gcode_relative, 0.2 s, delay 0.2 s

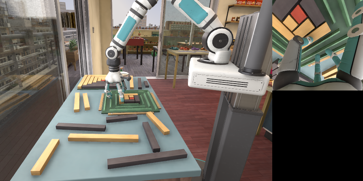R 564 69 42, -3 -2 -100, 91 42 -4, 52, tips 0 -34 150, 112 -37 129, 20 27 147, -20 27 147, -112 -37 129. Base. Camera 180 906 424, 27 -89 -36, -95 -30 3

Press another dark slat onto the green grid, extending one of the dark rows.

G91 G1 X-9.6 Y-32.3 Z10.2 A0.2 B-0.1 C-0.5 S52.9
M100 (thumb) 0.0 3.6 -4.2
